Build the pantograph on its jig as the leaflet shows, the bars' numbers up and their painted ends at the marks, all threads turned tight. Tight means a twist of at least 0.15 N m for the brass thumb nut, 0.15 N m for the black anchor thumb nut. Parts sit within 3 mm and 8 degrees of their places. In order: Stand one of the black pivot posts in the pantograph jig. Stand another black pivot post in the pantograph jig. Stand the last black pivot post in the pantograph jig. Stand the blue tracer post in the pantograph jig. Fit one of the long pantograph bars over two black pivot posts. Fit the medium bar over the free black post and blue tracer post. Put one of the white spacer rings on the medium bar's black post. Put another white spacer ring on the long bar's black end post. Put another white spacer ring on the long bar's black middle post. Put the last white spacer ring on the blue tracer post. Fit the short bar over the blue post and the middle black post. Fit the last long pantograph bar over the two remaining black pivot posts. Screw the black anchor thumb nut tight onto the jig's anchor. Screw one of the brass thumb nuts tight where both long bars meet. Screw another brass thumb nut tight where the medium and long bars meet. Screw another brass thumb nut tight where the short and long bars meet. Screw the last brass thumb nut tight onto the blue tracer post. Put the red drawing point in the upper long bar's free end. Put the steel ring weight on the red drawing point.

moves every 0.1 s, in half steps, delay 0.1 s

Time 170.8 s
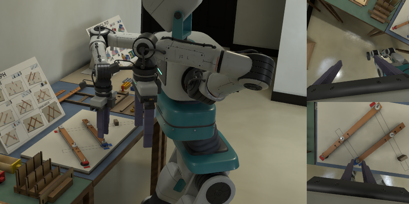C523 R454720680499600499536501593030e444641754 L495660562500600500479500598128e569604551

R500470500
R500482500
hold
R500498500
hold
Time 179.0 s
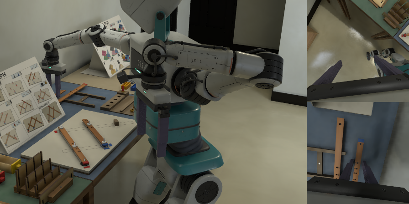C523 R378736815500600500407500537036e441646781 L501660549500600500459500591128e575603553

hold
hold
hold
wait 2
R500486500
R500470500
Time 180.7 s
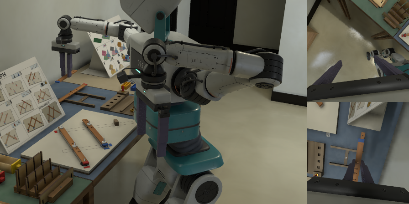C523 R399705804499600501405498532022e474645796 L501659549500600500459500591128e575603553

R592502414497474496500e582516501
R575500398497464496500e558516497
R546500386497454496500e520506498
R519502376497446496500e484496501
R496502372497440496500e450490503
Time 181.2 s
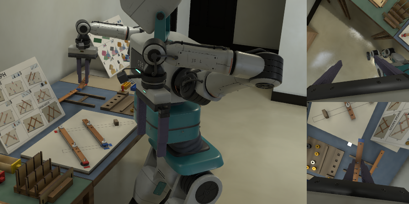C523 R421705780499600501400499505022e494649796 L501659549500600500459500591128e575603553

R482502373498438498500e420486499
R476502374498436498500e407482495
R474500375498436498500e398478489
R480500373498436498500
R490500374498434500500
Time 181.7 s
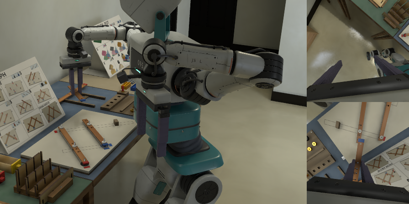C523 R416705743500600501417501444022e466643794 L501660549500600500459500591128e575603553

R503500373498434500500
R515500373498434500500
R528502377498434498500
R538502379498434498500
R549500383498436498500e410472421
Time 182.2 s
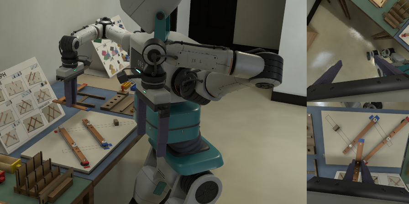C523 R418705713500600501460501409022e443638783 L501660549500600500459500591128e575603553

R558500387498436498500
R559504393498438498500
R558514399498444498500
R548536418498454498500
R535558438498466498500
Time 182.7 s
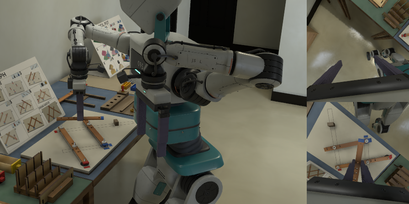C523 R432706683500600501517501401022e420632756 L501659549500600500459500591128e575603553

R522566463498480498500
R511562482498490500500
R503546493
R500528498
R500514500
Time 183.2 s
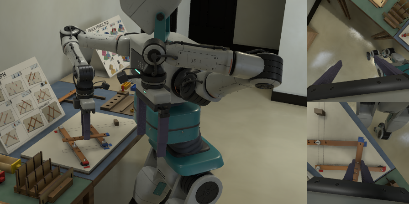C523 R438721674500600500535500406022e414639743 L501660549500600500459500591128e575603553

hold
hold
hold
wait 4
R498502502
hold
